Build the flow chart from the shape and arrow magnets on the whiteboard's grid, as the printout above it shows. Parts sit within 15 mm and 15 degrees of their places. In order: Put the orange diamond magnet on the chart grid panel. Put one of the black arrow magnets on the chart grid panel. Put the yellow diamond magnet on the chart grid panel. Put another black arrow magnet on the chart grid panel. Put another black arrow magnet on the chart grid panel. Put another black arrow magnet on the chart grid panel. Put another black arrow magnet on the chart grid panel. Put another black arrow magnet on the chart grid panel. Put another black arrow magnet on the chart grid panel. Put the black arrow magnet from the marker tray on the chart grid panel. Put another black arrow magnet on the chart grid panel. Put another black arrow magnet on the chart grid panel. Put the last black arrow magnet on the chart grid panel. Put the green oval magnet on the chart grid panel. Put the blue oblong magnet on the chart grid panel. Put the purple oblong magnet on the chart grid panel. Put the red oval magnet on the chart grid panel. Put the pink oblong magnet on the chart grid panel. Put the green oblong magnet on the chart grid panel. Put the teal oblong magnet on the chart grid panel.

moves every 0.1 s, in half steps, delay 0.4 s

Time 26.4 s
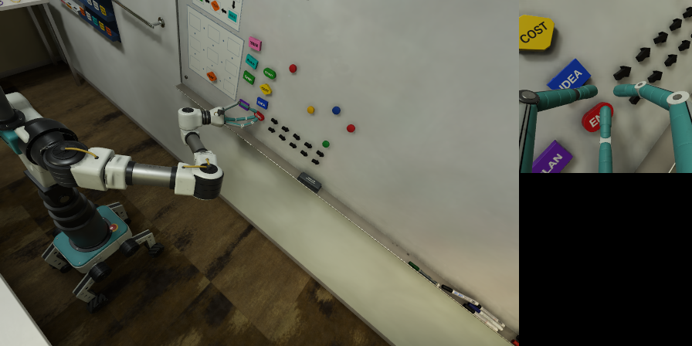C553 R535695469596504527510589455023t500482699i516509700m485509699e489677365

hold
hold
hold
hold
R519498507
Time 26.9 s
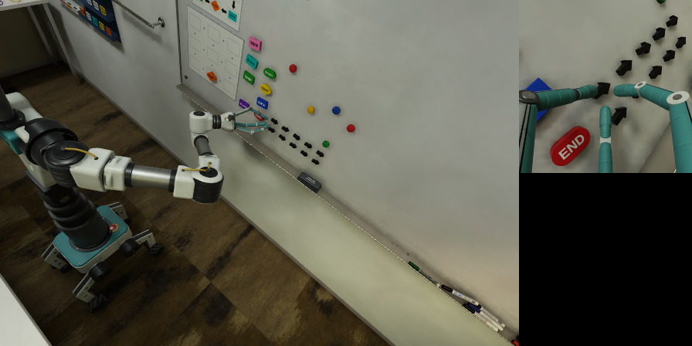C553 R545697464598504521506589455023t500482699i516509700m485509699e489676361

R539500515
R548500520
R538500522
R523496518
R513496516
R506496511
hold
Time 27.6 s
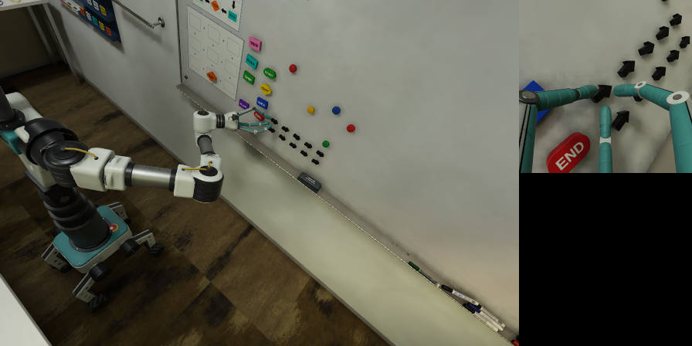C553 R550697466598504521506589455023t500482699i516509700m485509699e489677363

hold
Rt500497501m498499501
Rt500496502
hold
Rt500495502m497499501
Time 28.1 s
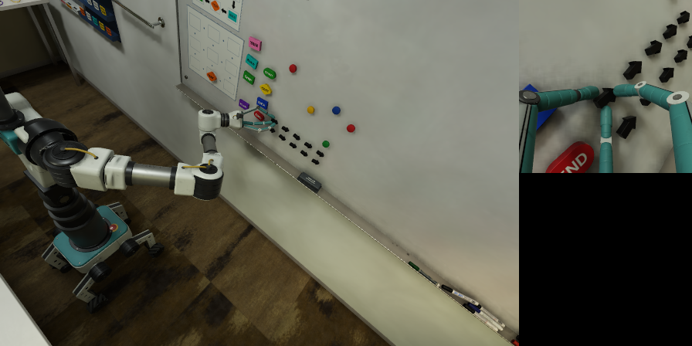C553 R553697468598504521506589455022t500484699i516509700m485510699e489677365

R501500504
Rt500503501i495497500m503497500
hold
Rt500504500i495497500m504497500
Rt500499500i499499500m500499500
Rt500503499i495497498m504496498
Rt500506498i492495497m507494497
R495498497i493496497
R488498490
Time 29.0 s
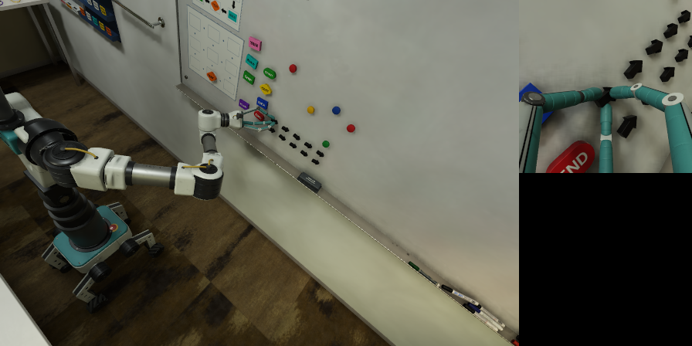C553 R553697469598504521507589455012t500489699i510506700m489508699e489677365

R480498479
R470498469i498499500m505496498
R470496469t500504499i502501501m504495498
hold
Rm504494498
R493498497
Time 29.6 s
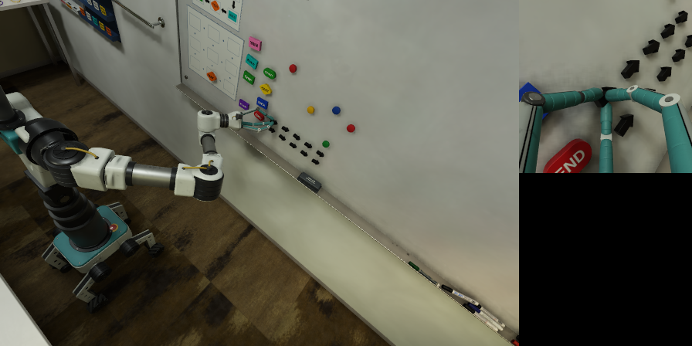C553 R552698467598504521506589455007t500489699i506503697m490507699e489677364

hold
hold
hold
R498496500
R487492506507498503500
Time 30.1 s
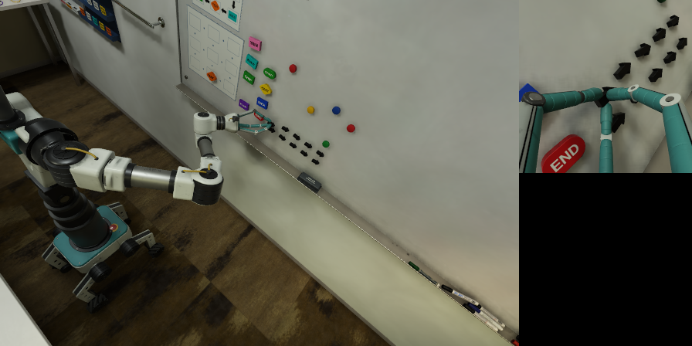C553 R549698464598504521506589455008t500489699i507504698m490507699e489677360

R466486516518492511500
R437476533535484524500m503493498e500492490
R407466551551478538500e500488490
R388456566564476550500
R382452578567478559500i502501501m504495499
R381452586566480566500m504495498
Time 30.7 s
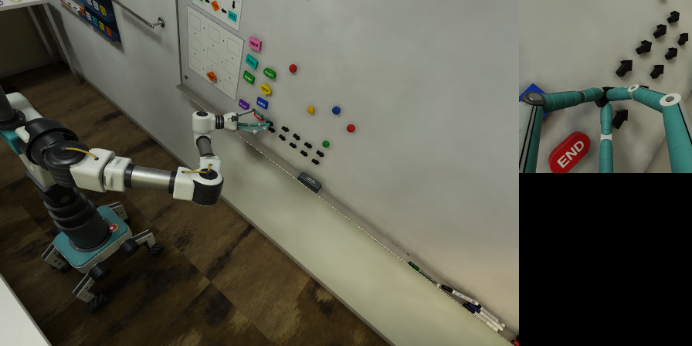C553 R546697465597506524504591459008t500489699i507504698m490507699e489677360

R384452589565484570500t500504499i498499499m505496498
R386452593562488574500e500488547
R391454596558494577500e500486557
R399454599550498579500i501501500m504495498
R410458599544500576500
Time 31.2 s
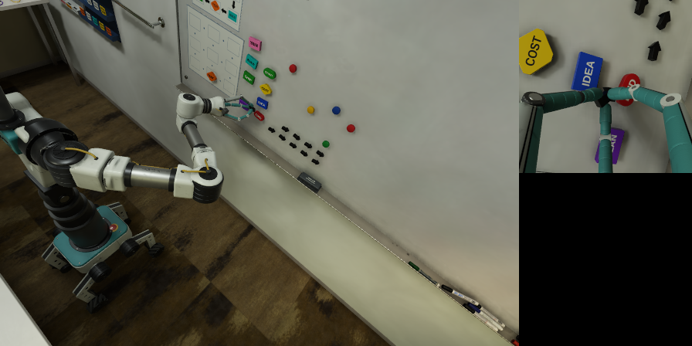C553 R524690480586526545471596499010t500489699i509505699m489507699e489675361

R426462590534502567500
R444470575526504554500i498499500
R468478558517504538500
R492486546510502521500
R508494533506500509500i501500500
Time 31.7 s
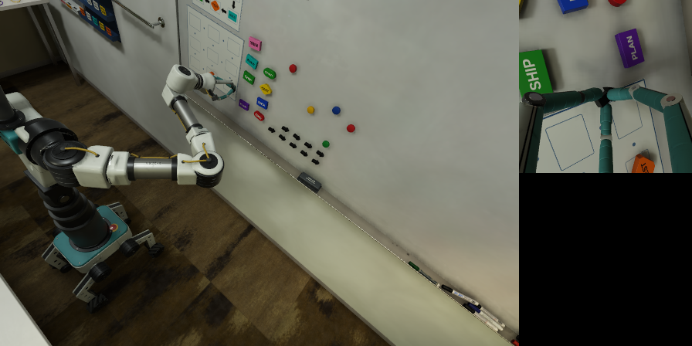C553 R502683501564547561427562528009t500489699i508505698m489507699e489673374

R512498524504498501500
R510500512507500495500t500502499m502497499
R505500507514500487500t500499500i499500500m499500500
R500500502523500480500i499500500
R500498500532500472500t500498500i499500500m499501500
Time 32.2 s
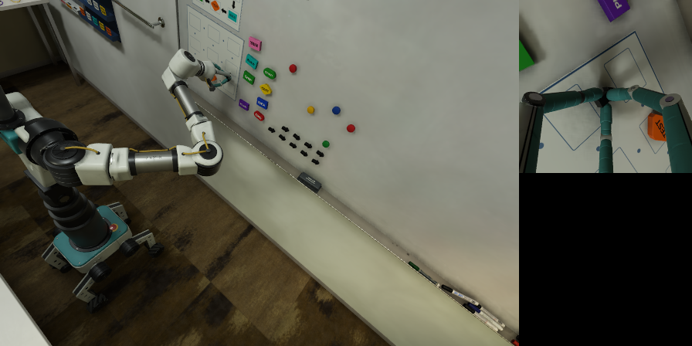C553 R497681512554554564416542534009t500489699i507504698m489507699e487672384

R498494500539500467500t500498500i499500500m498501500e501554461
R496490499542500462500t500497500i499500500m497501500
R496488499541500465500t500492500i505503500m493503500
R496490499535500468500t500491500i505502500
R496494501526500477500i504502500
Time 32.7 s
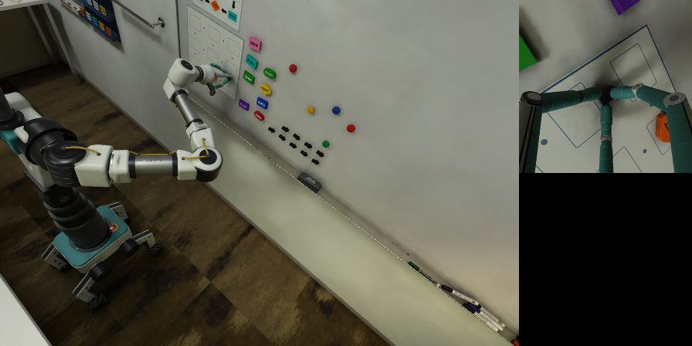C553 R498680513558540571421546540015t500487699i512507699m488509699e487677382

R498496500518500485500i502501501
Rm499500500
hold
Ri498500502
R501496504
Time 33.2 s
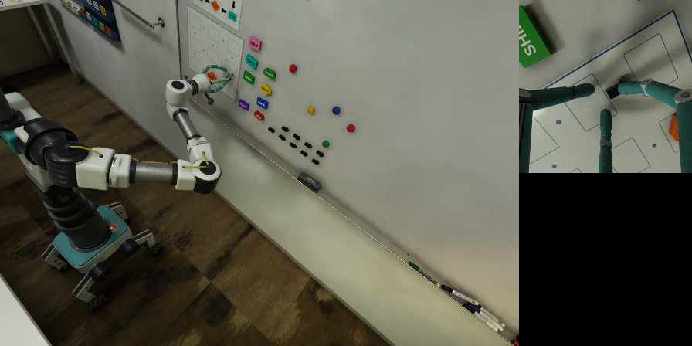C553 R498677512564511576430550551034t500477699i522512698m480512700e487687376

hold
R505498507i497499501
R508498511
R508496513i496499501
R500486502
R447452442
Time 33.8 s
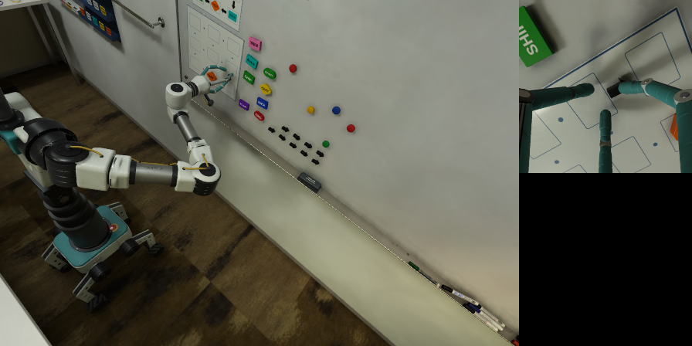C553 R497677512564508577431549553035t500477699i523512699m480512700e486689376

R384414368i496500502e512466441
R362400323494504487500t500494500i503503500m495503500e514452429
R429426348471512462500t500489500i511506499m490505500
R522470405447520440500t500486500i514507499m488507500
R591498452430526425500
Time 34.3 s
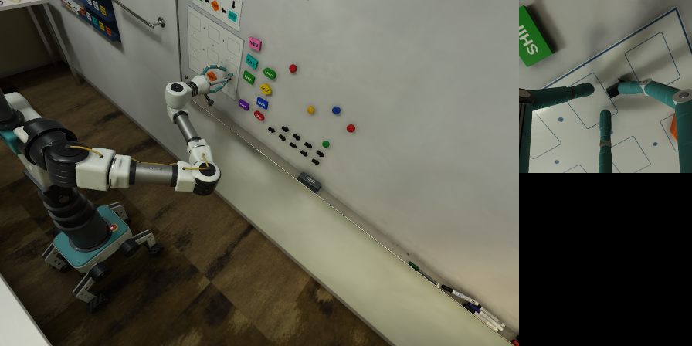C553 R497676511564508577431549552034t500477699i520512700m480512700e487688375

R614506466421530422500t500496500
R616506468418530423500
R618506469414532428500e502462475
R620508469411532432500e501464482
R617506471410532437500e500464490
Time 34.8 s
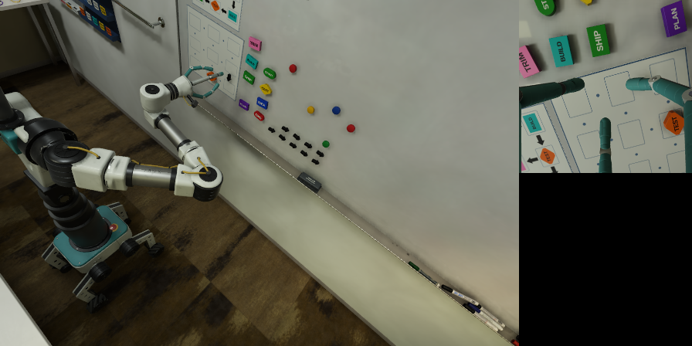C553 R489664486571505570451576544062t500462699i532519700m468519700e489679364

R609506473413532446500
R597504477421530455500
R578502480435524467500
R554502486453518476500
R529500491471510487500
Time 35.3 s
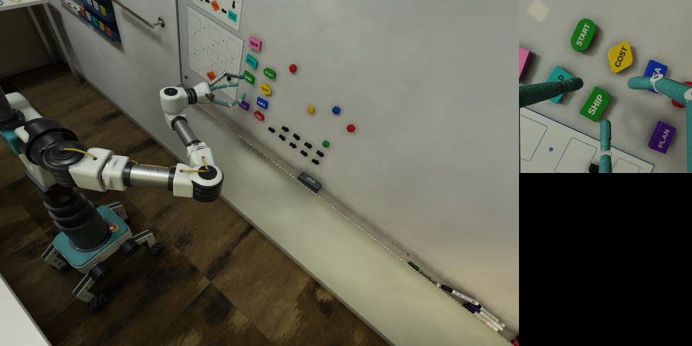C553 R514665478586500551503600494064t500462699i533519699m467519700e489672360

hold
hold
hold
hold
R517496507500500498500
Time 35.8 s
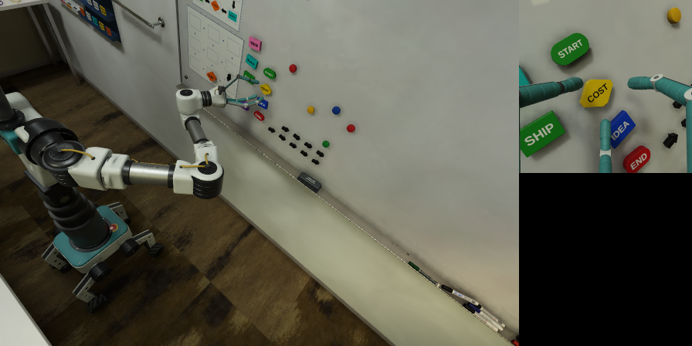C553 R531667474593497537522585451064t500462699i533519699m467519700e489668361

R537496516
R546496520
R538498522
R521496517
R510496512
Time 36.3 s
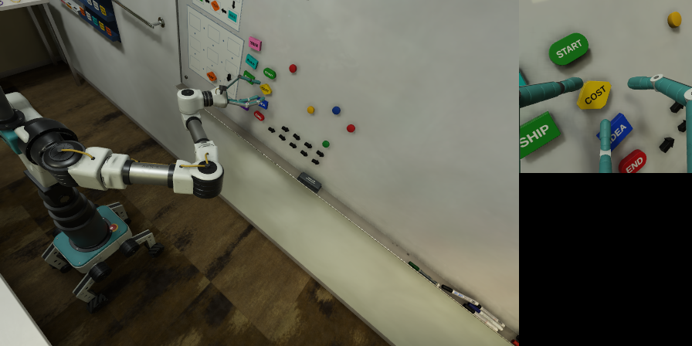C553 R532666474593497536523583449064t500462699i533519699m467519700e489668361

R503496508
R501496504
hold
R500498502
Rt500504500i496497500m504497500
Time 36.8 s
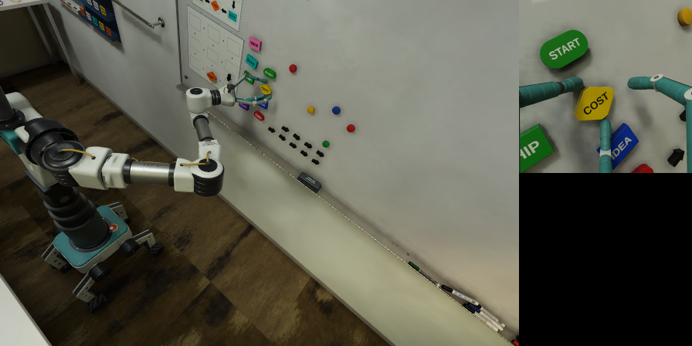C553 R539666478593496536523583449064t500462699i533519699m467519699e489668363

hold
Rt500504500i496498500m504497500
Rt500504501i495498500m504497500
Rt500504501i495498500m504497500
Rt500499500i496497500m499499500
Ri496497500
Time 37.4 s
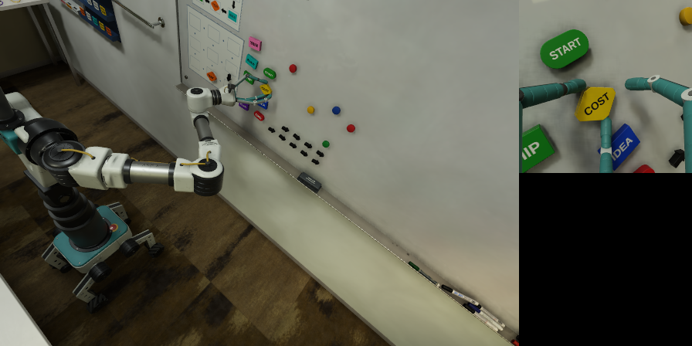C553 R539666478593496537523583450055t500466699i530517700m471518699e489668364

Ri496497500
Ri496498500
Ri496498500
Ri496498500
Ri496498500
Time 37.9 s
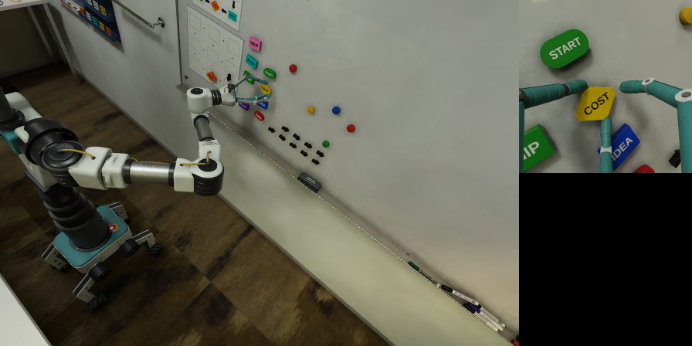C553 R539666478593496536523583450049t500468699i524514700m472517699e489668364

Ri496498500
Ri496498500
Ri496498500
Ri496498500
Ri496497500
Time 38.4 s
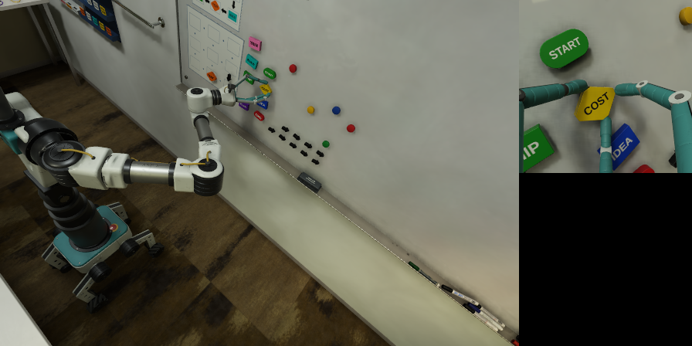C553 R539666478593496536523583449044t500467699i517510699m472517699e489668364

Ri496497500
Ri496498500
Ri496498500
Ri496498500
Ri496498500
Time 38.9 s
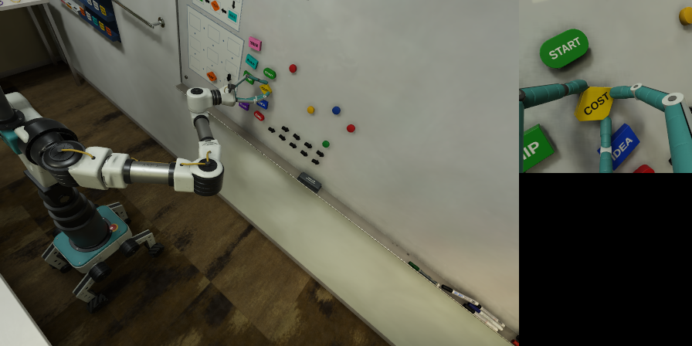C553 R539666478593496536523583449039t500467699i510506699m472517699e489668364

Ri499500500m500499500
Rt500505500i493496497m507495499
Rt500511498i487493494m514491497
Rt500514497i484490492m518489495
R496496499i487492494
R490496492t500514497i490494497m518488495
R480496481i494496498m518487494
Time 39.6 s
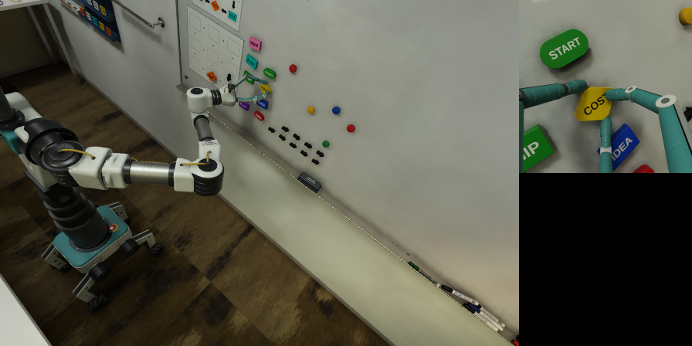C553 R539666478593496536523583449034t500468699i505503699m472517699e489668364

R471496471t500510498i500500502m512489496e499496474
R471496471i501501501m511486496
R478496479m510485496
hold
hold
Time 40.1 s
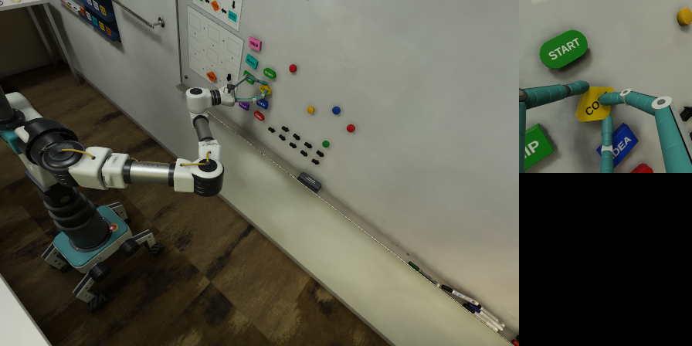C553 R539666478593497536523583449029t500470699i498499696m475517699e489668363

R498498498
Ri500501501m510485496
R494498501
R474498515
R449498533502500502500
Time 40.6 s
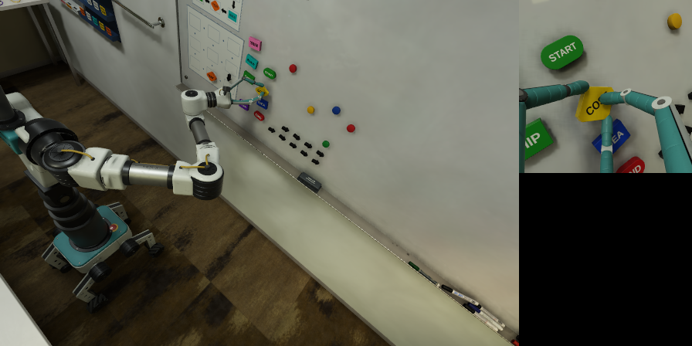C553 R535666474593497536523583449028t500470699i499499697m475517699e489667360

R413500560
R385502583505500503500
R369502600505500505500e484500643
R367502609505500505500e476500650
R379502608505500505500e467498646
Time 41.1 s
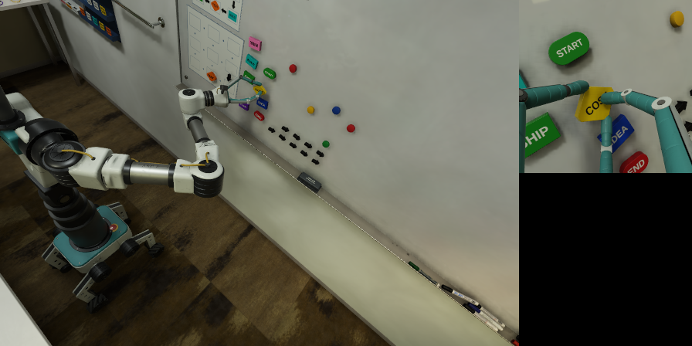C553 R531667476593497536523584450028t500470699i499500698m474517699e489668362

R392502604
R416502590503500504500
R439500571503498504500t499511497
R474500551502490502500
R504498536500476502500
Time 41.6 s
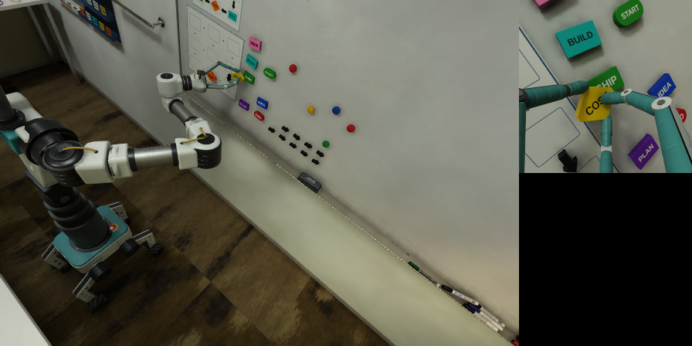C553 R507668496593499536520586452028t500470699i499500698m474517699e486668389

R523498518500458500500
R528496507500446500500t500508498m509489497
R518498499500448500500t500503499m504497499
R511500502500458500500t500499500i501500502m501501500
R494502513500468500500i502501502m501501499
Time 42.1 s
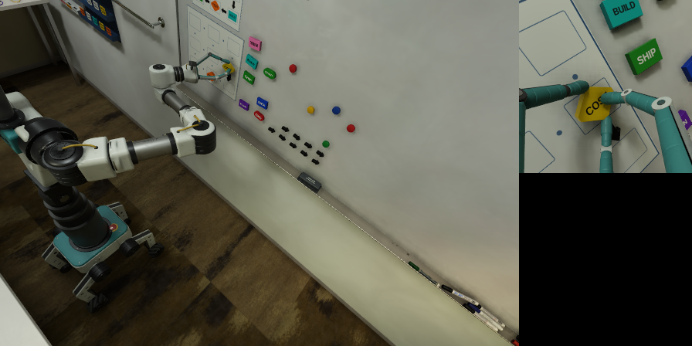C553 R499669509591500542521587455028t500470699i499500698m474517699e480668403

R480502524500476500500t500498500i503501502m500501499
R467502534500480500500t500498500i503502502m498501500
R462500539500484500500t500494500i507504502m495502500e499496506
R461500541500486500500t500492500i517510502m493503500
R463498541500490498500t500494501i524513502m495502500
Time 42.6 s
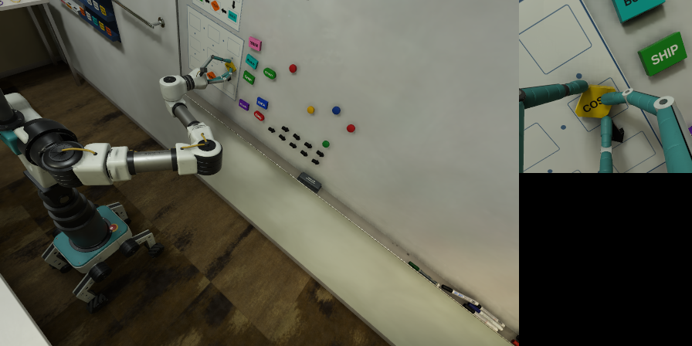C553 R500668511574500567533587463031t500468699i500501696m472518699e487668384

R468498536t500499501i527515502m499500501
R477498528t500502500i525513501m502498500
R485498519t500504500i520510501m503497500
R496498511t500504500i515507501m503498500
R503498504500500500500i509504502
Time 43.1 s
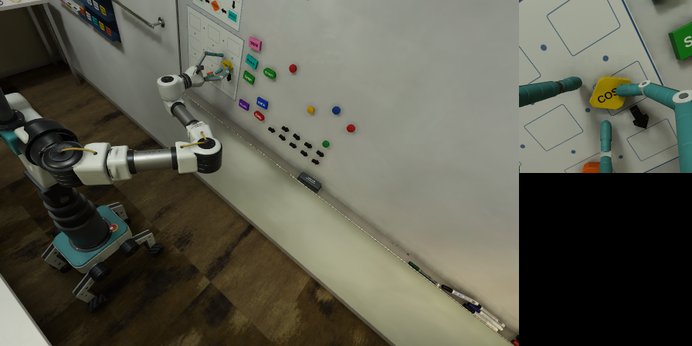C553 R492669517568500574537587467058t500460699i522513697m465521699e487668385

R506498499500502500500i504501503
R510498496500504500500i500499503
R511500496500504500500i496497503
R515498495500504500500i494497502
R517498493500504500500i494497502
